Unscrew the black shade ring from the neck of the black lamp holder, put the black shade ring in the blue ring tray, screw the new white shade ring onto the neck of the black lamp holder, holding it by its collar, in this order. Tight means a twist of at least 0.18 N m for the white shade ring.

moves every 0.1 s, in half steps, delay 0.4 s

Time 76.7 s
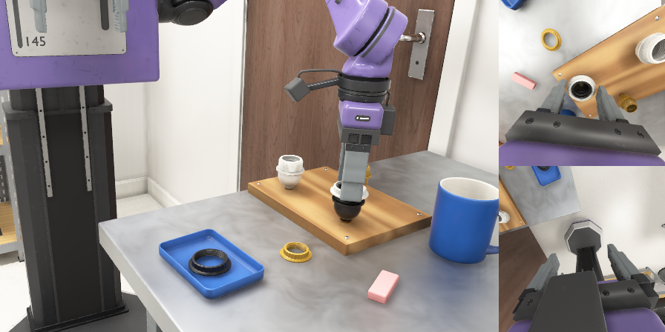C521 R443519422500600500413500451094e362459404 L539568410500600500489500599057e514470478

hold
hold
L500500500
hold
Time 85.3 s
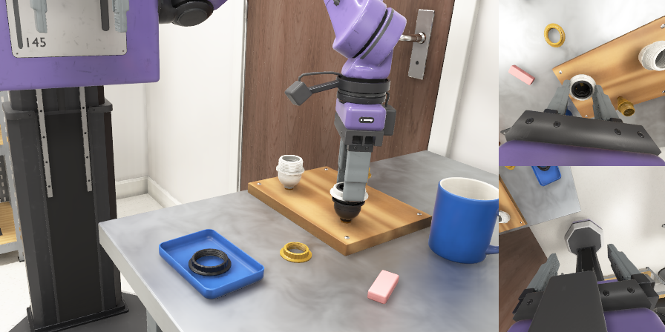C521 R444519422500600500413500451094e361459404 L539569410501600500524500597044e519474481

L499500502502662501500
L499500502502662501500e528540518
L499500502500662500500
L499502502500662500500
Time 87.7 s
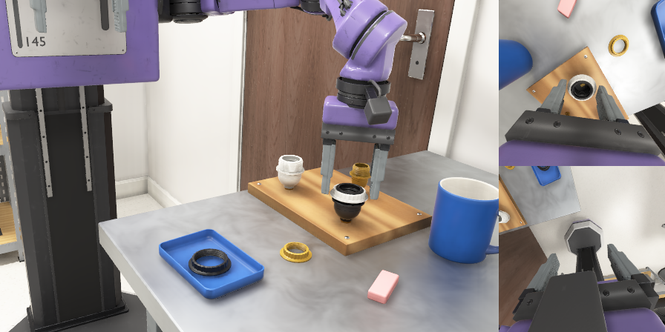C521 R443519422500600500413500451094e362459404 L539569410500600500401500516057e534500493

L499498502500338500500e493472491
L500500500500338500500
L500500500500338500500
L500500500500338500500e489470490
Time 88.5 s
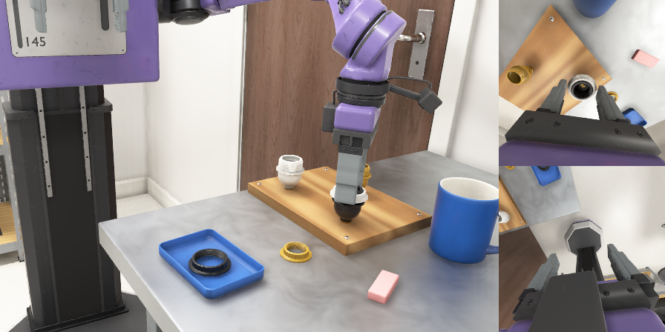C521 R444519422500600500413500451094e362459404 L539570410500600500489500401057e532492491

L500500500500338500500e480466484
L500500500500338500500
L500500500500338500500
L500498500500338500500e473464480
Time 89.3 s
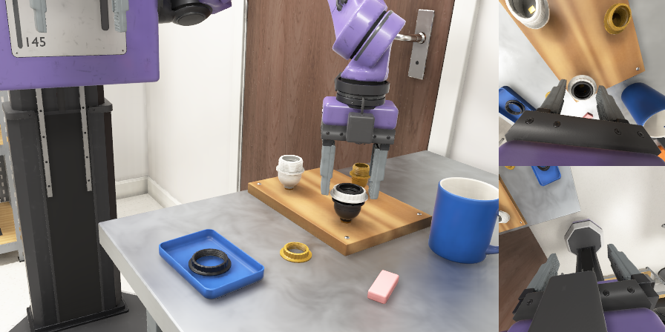C521 R444519422500600500413500451094e362459404 L539570410500600500599500511057e525481485

L500500500500340500500
L502498501500338500500e457470472
L500498500501338498500
L500498500501338498500e456476469
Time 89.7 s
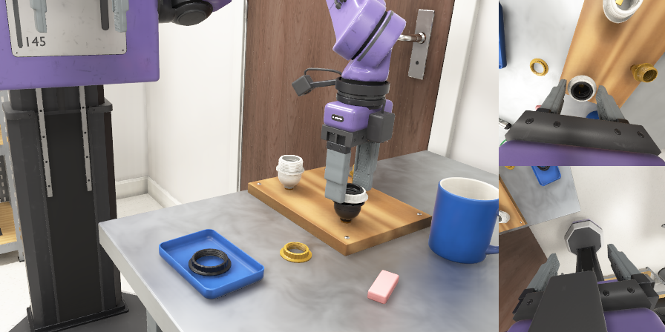C521 R443519422500600500413500451094e362459404 L539570410500600500553500585057e520475481

L500498500499348497500
L500500500498388499500
hold
L500500500500476500500
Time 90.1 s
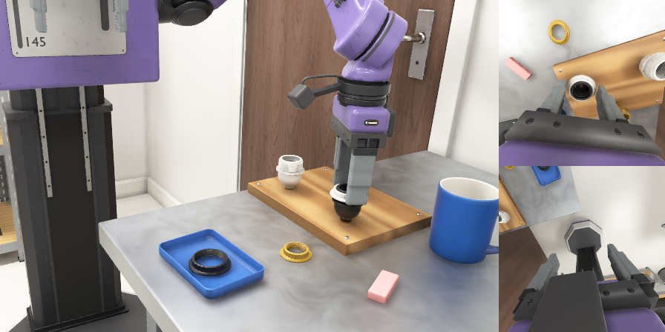C521 R443519422500600500413500451094e362459404 L539570410500600501467499594057e513471476

hold
hold
hold
L500498500
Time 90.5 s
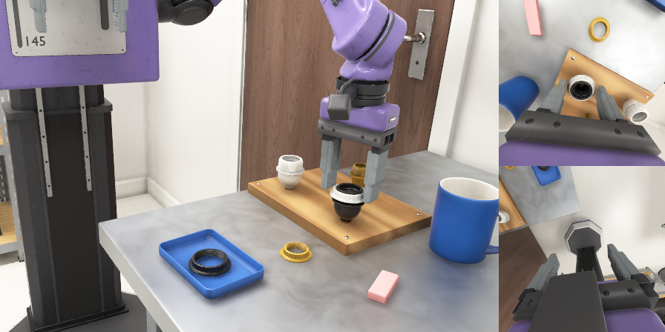C521 R443519422500600500413500451094e362459404 L539570410500600500420500560057e509469474

L500496500
hold
L500498500500500500473
hold
hold
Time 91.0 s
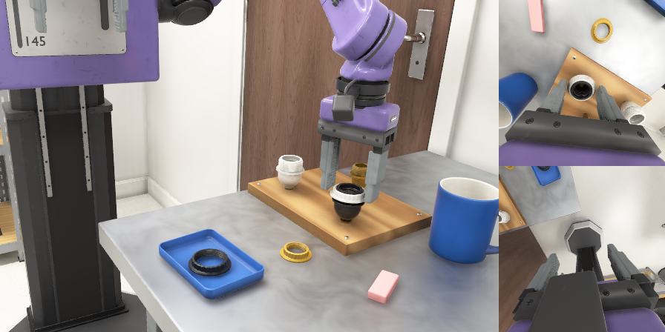C521 R443519422500600500413500451094e362459404 L539569410500600500419500559057e509469474

hold
L500500500500508500500
L500500500500550500500
L500500500500598500500
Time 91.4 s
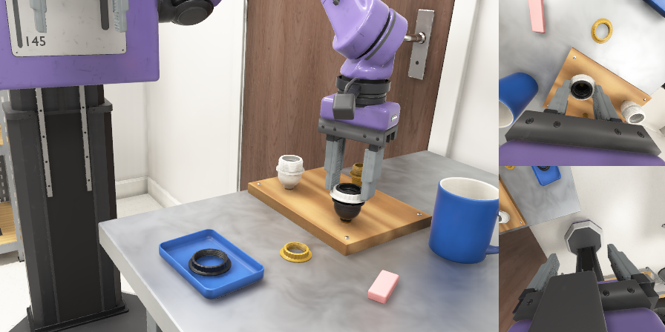C521 R443519422500600500413500451094e362459404 L539569410500600500419500559044e508469474

L500500500500638500500e544520531
L499500502500656500500
L499500502499660502500
L499500502501662503500e547532534
L500500500501662503500
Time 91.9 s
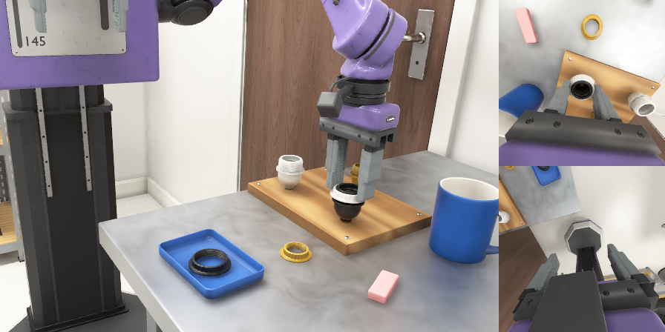C521 R443519422500600500413500451094e362459404 L539569410501600500449500586044e512470476

L500500500502662501500
L500500500502662501500e539538527
L500502500500660500500
L499502502502660501500
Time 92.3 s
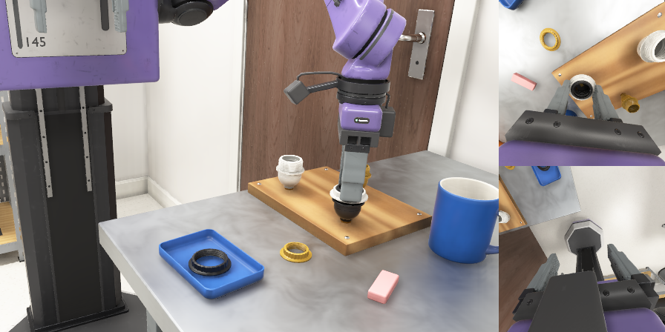C521 R444519422500600500413500451094e361459404 L539569410501600500535500594044e519474481

L499502502500662500500e529538521
L499502502500662500500
L499502502500662500500e525540519
L499502502502662501500
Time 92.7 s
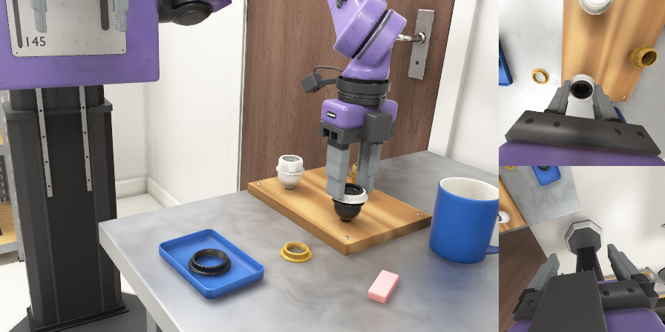C521 R444519422500600500413500451094e362459404 L539569410500600500595500531044e525480485

L500502500500662500500
L500502500500662500500e518538510
L500502500500662500500
L500502500500662500500
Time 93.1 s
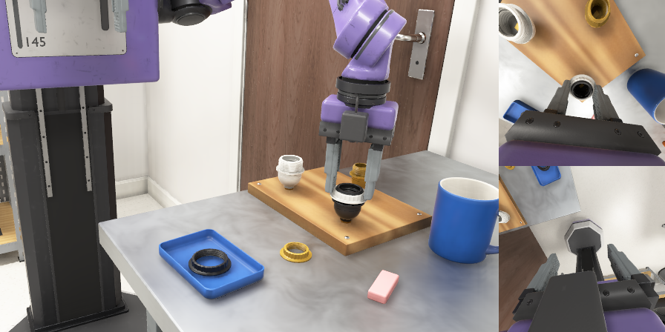C521 R444519422500600500413500451094e361459404 L539569410500600500584500445044e529486489

L500502500500662500500e513534511
L499502502500662500500
L499502502500662500500
L499502502500662500500e509530505
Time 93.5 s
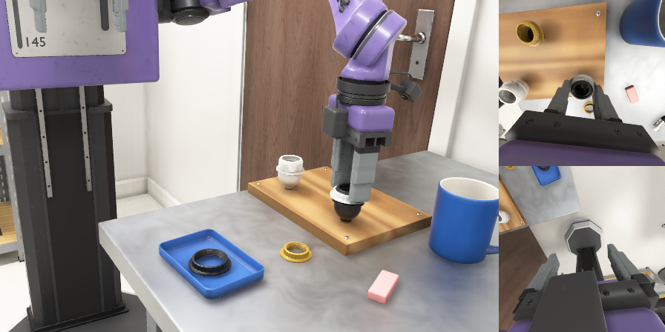C521 R443519422500600500413500451094e362459404 L539569410500600500510500400044e532492490

L500502500502662501500
L500502500502662501500e506534506
L500502500500654500513
L500502500500612500500
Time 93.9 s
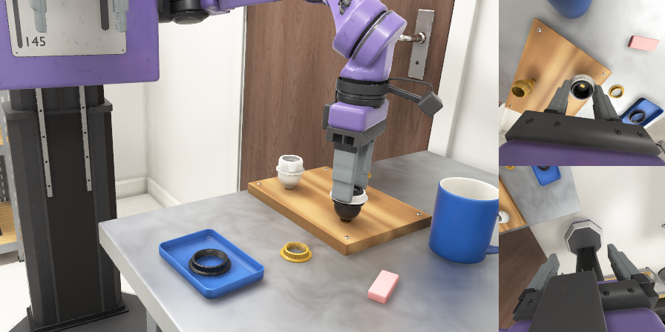C521 R443519422500600500413500451094e362459404 L539570410500600500428500430044e533496492

L500500500500564500500
hold
L498498499500498500500
L497500501500450500500
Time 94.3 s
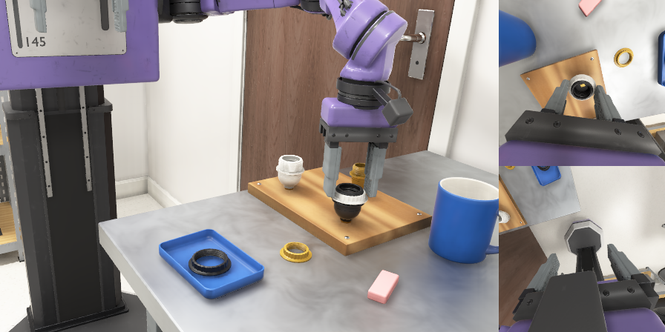C521 R443519422500600500413500451094e362459404 L539570410500600500400500507057e534501493

L500500500500400500500e497486497
L500500500500362500500
L500500500500344500500
L500500500500340500500e494474494
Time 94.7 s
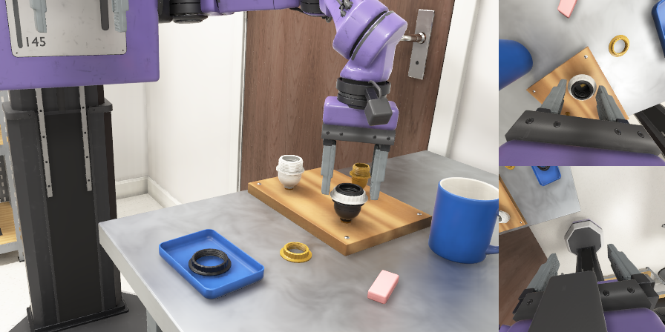C521 R443519422500600500413500451094e362459404 L539570410500600500401500512057e534501493

L500500500501338498500
L500498500501338498500
L500498500501338498500e490472492
L499498502500338500500
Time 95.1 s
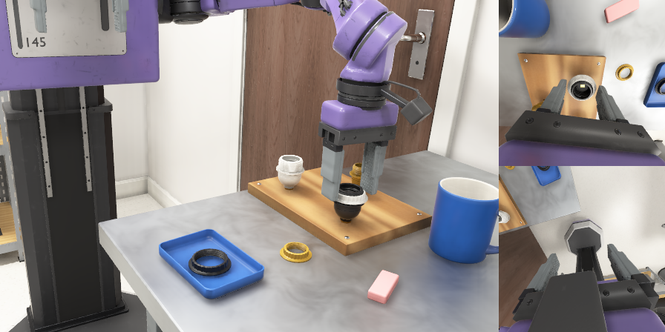C521 R443519422500600500413500451094e362459404 L539570410500600500422500438057e533497492

L499500502500338500500
L500500500500338500500e487470489
L500500500500338500500
L500500500500338500500
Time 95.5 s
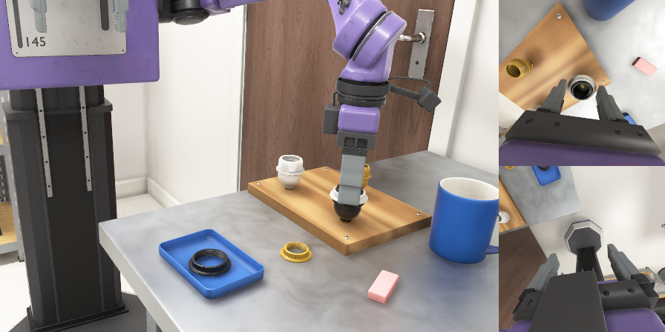C521 R443519422500600500413500451094e362459404 L539570410500600500500500400057e532492490

L500500500500338500500e480464484
L500498500501338498500
L500498500501338498500e476466483
L500498500501338498500
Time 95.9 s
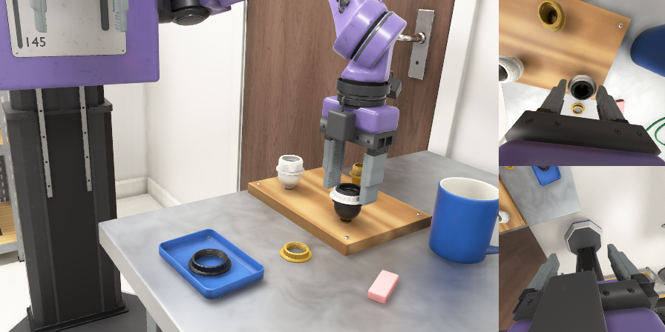C521 R443519422500600500413500451094e362459404 L539570410500600500578500438057e530487489

L500500500500338500500
L500498500498338499500e469464479
L500498500498338499500
L500498500498340499500
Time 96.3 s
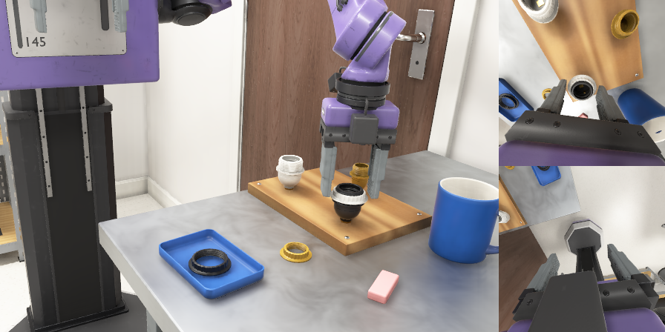C521 R443519422500600500413500451094e362459404 L539570410500600501597499522057e526481486

L500500500500340500500e459468471
L500500500500338500500
L500500500500338500500e459476471
L502498501500338500500
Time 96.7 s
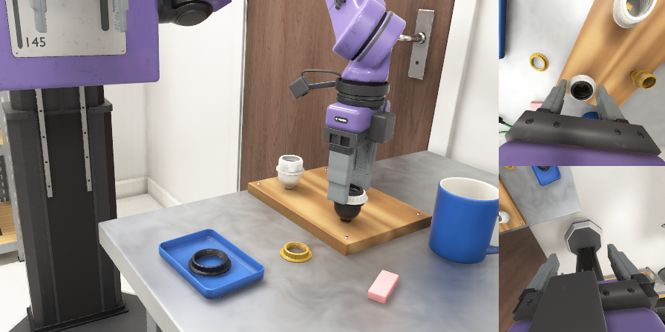C521 R444519422500600500413500451094e362459404 L539570410500600500543500590057e520475482

L502498501498348499500
L502498501500388500500
hold
L500500500500476500500
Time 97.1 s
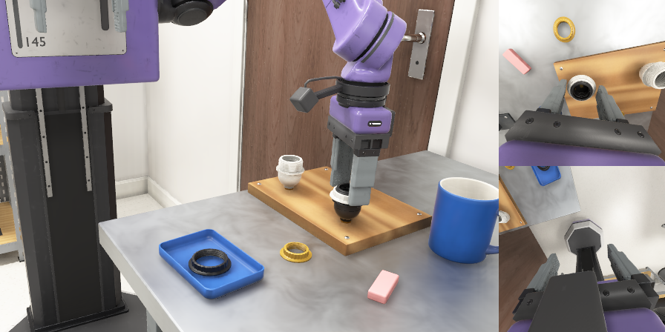C521 R443519422500600500413500451094e362459404 L539570410500600500457500590057e513471477

L500500500
hold
hold
L498500499500502500473
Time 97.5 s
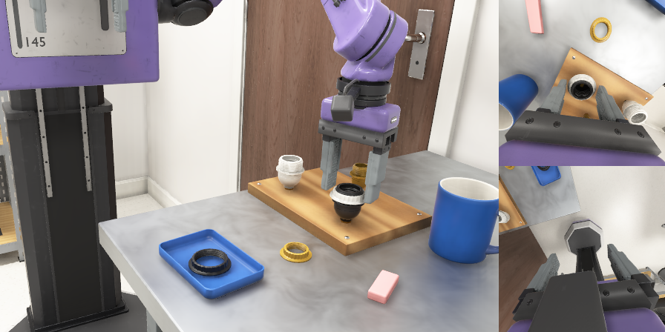C521 R443519422500600500413500451094e362459404 L539570410500600500419500559057e509469474

hold
hold
L500500500500500500500
L500500500500526500500
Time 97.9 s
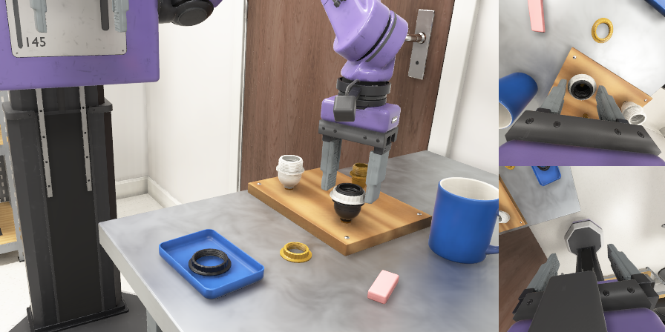C521 R443519422500600500413500451094e362459404 L539570410500600500419500559045e509469474

L500500500500574500500e526510518
L500500500500620500500
L500502500500648500500
L500502500500658500500e549526534
L498502499500662500500
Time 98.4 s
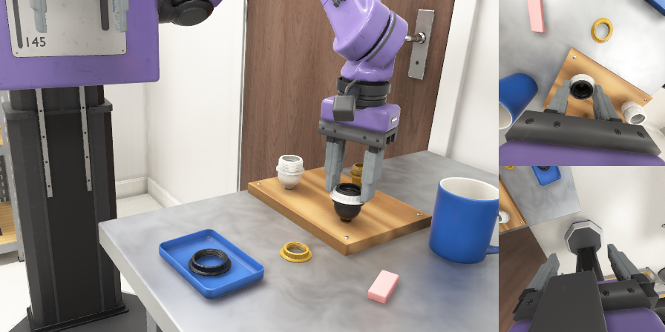C521 R443519422500600500413500451094e362459404 L539570410500600500423500563044e510470474

L497502501500662500500
L497502501501662503500e542536530
L499502502501662503500
L499502502502662501500
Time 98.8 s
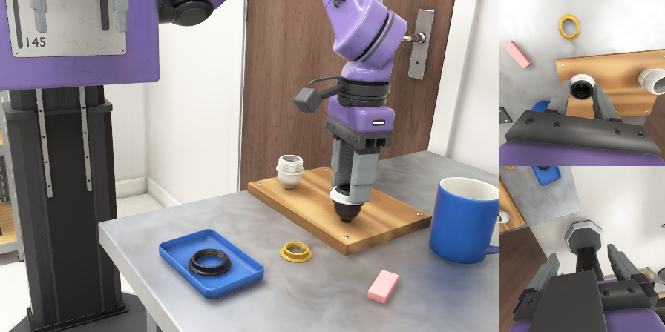C521 R443519422500600500413500451094e361459404 L539570410501600500490500600044e517473479

L499502502502662501500e534540525
L499502502502662501500
L499502502502662501500
L499502502502662501500e525540519
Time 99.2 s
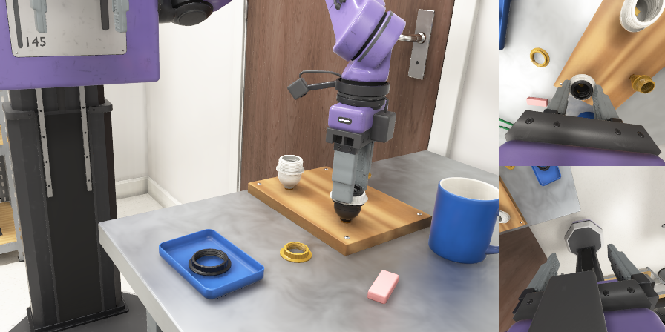C521 R444519422500600500413500451094e361459404 L539570410500600500572500569044e523478484

L499502502500662500500
L499502502500662500500
L499502502500662500500e518536515
L499502502500662500500
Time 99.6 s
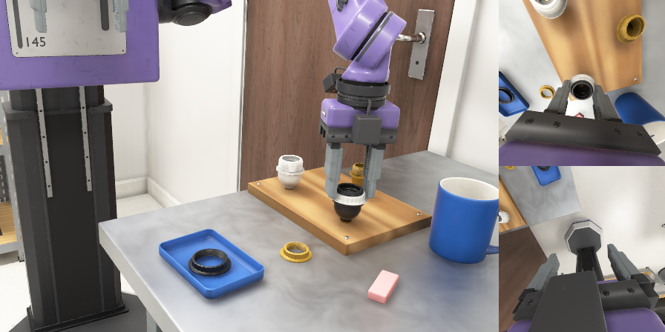C521 R444519422500600500413500451094e362459404 L539570410500600500599500487044e528484487

L499502502502662501500
L500502500502662501500e513538511
L500502500500662500500
L502502501502662501500
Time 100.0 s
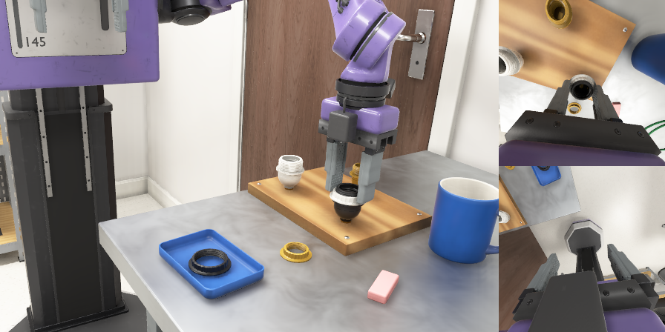C521 R443519422500600500413500451094e362459404 L539570410500600500552500414044e531490490

L502502501502662501500
L502502501502662501500e507532509
L500502500500662500500
L500502500500662500500
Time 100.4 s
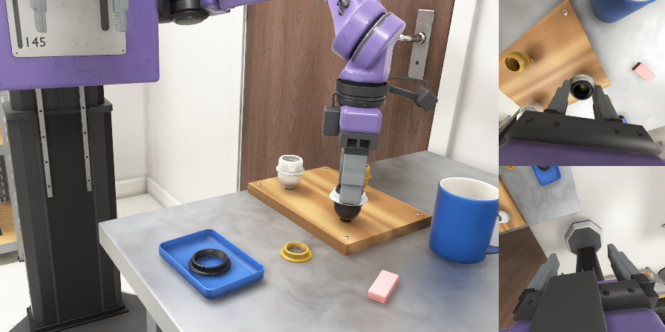C521 R443519422500600500413500451094e362459404 L539570410500600500465500406044e533496491

L500502500500634500513
L500502500500588500500
hold
hold
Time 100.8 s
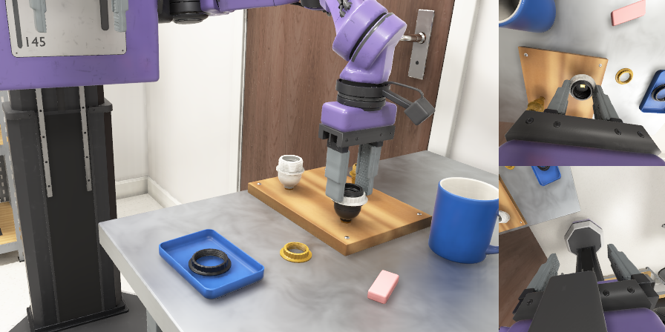C521 R443519422500600500413500451094e362459404 L539570410500600500405500468044e534500492

L500498500500476500500
L500498500500426500500e499494497
L500498500500380500500
L500500500501354498500
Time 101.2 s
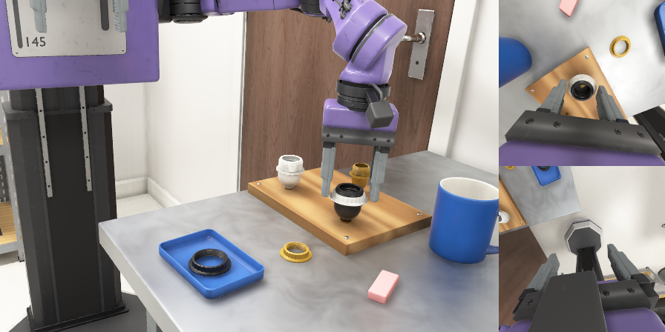C521 R443519422500600500413500451094e362459404 L539570410500600500402500517057e534502493

L500500500501344498500
L498500499501342498500e493474491
L500500500498340499500
L499500502498340499500
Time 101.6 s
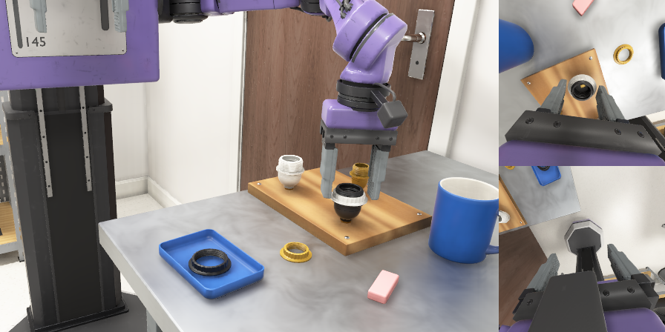C521 R443519422500600500413500451094e362459404 L539570410500600500403500478057e534499492

L500498500498340499500e492472493
L500498500500340500500
L500500500500340500500
L500500500500342500500e485468488
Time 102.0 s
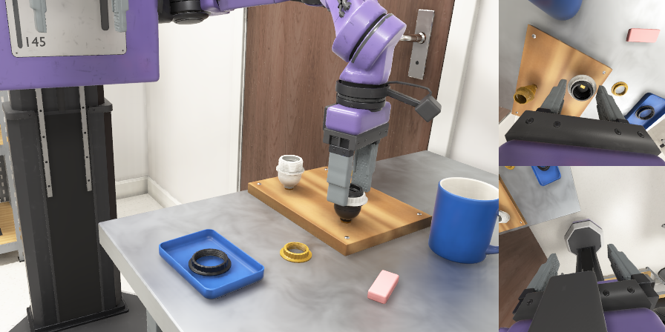C521 R443519422500600500413500451094e362459404 L539570410500600500455500411057e533495491

L500500500500342500500
L499498502500342500500
L500498500500366500500e485472488
L500498500500414500500
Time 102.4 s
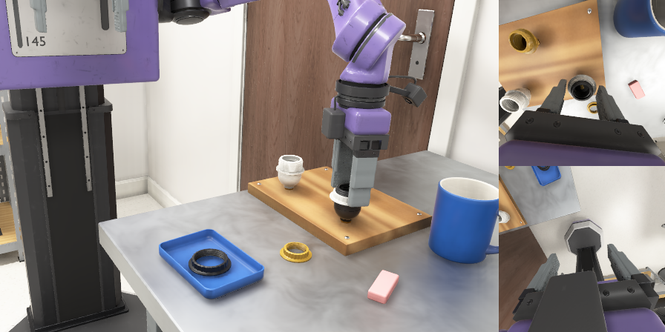C521 R443519422500600500413500451094e362459404 L539571410500600500540500409057e531490489

hold
L500500500500488500500
hold
L500500500
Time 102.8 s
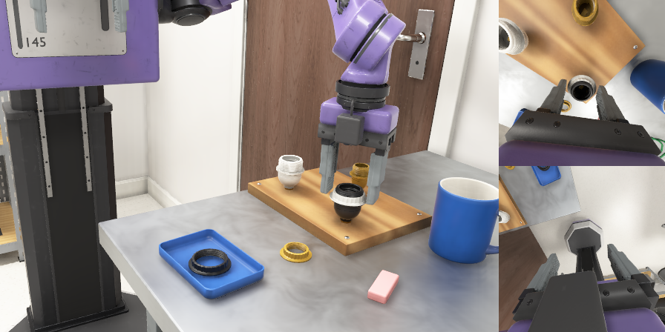C521 R443519422500600500413500451094e362459404 L539570410500600500595500467057e528485488

L499500502500500500473
hold
hold
hold
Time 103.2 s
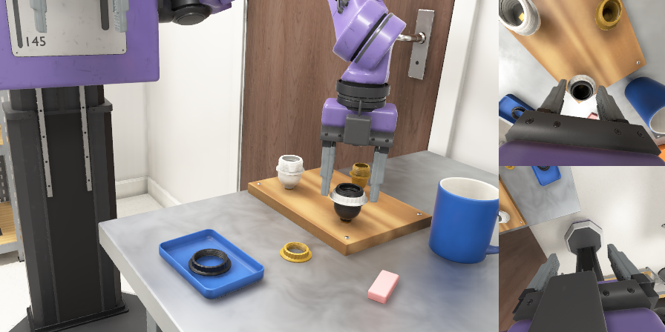C521 R444519422500600500413500451094e362459404 L539570410500600500597500478057e528485487

L500500500500506500500
L500500500500534500500
L500500500500566500500
L500500500500590500500
L500500500500602500500e513526511
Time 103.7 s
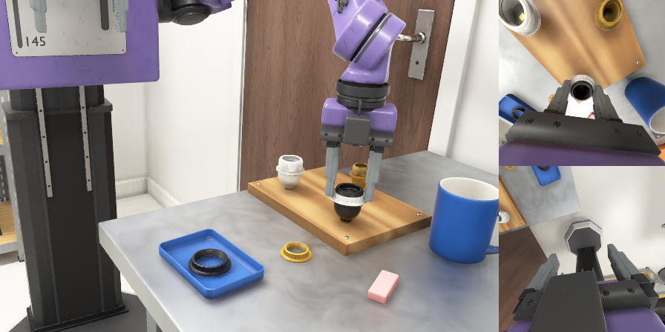C521 R443519422500600500413500451094e362459404 L539570410500600500597500478044e528485488

L500500500500606500500
L500500500500608500500
L500500500502610501500
L499500502502608501500
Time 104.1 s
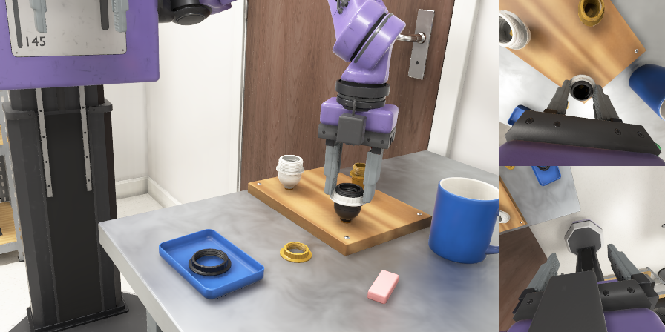C521 R443519422500600500413500451094e362459404 L539570410500600500584500446044e530487489

L499500502500600500500e511524506
L499500502500588500500
L499500502502580501500
L499500502502576501500
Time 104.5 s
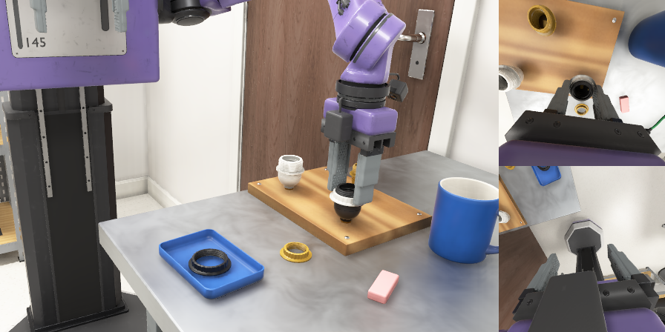C521 R443519422500600500413500451094e361459404 L539570410500600500539500408044e531491490

L499500502502576501500
L499500502502576501500
L499500502502576501500e505520504
L499500502500576500500
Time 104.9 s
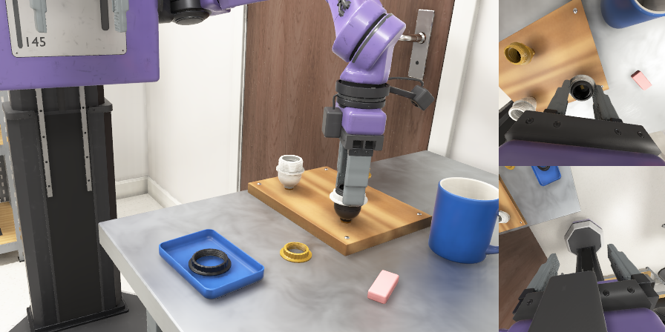C521 R444519422500600500413500451094e362459404 L539570410500600500490500400044e532494491

L499500502501576498500
L500500500500500500500
hold
hold
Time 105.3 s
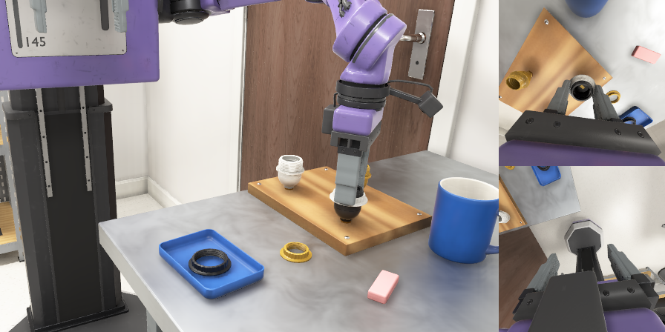C521 R443519422500600500413500451094e362459404 L539570410500600500451500413044e533496492

hold
hold
L500500500500496500518
hold
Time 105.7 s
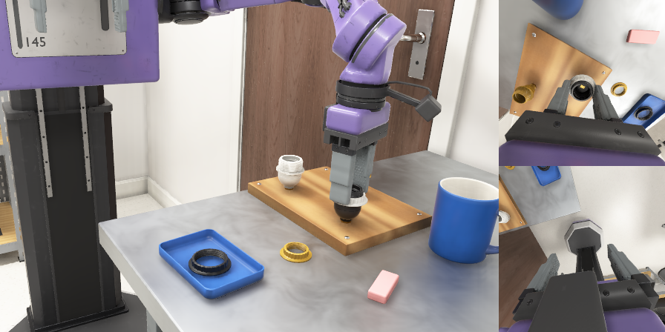C521 R443519422500600500413500451094e362459404 L539570410500600500443500418044e533496491

hold
hold
hold
L500496500
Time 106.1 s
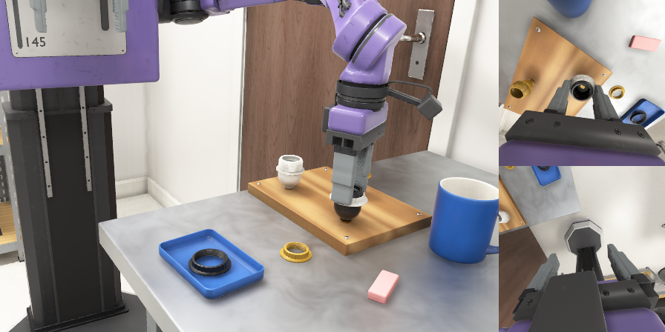C521 R443519422500600500413500451094e362459404 L539571410500600500446500416062e533496491

L500492500
L500478500
L499464502500500500518
L499442502
L499422502e499474510
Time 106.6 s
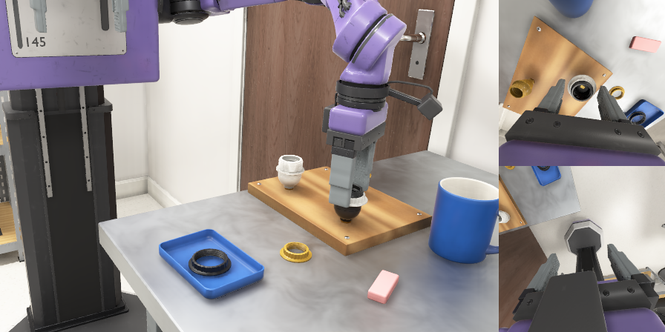C521 R443519422500600500413500451094e362459404 L539570410500600500447500415062e533496491

L500408500
L500404500
L500416500
L498432499
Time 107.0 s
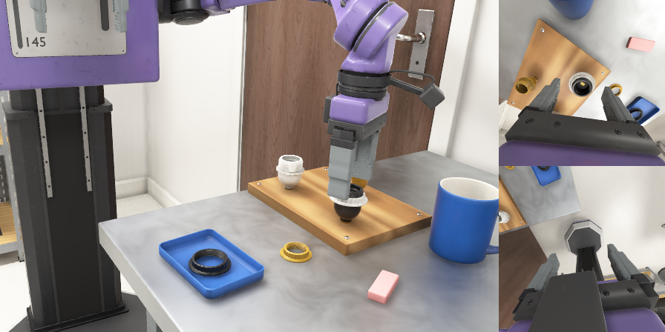C521 R444519422500600500413500451094e362459404 L539564410500600500447500415080e533493493

L498456499
L500474500
hold
hold
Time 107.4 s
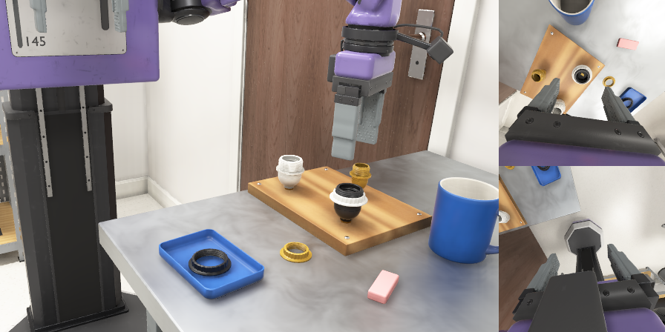C521 R443519422500600500413500451094e362459404 L539550410500600500447500415080e532487494

hold
hold
hold
hold
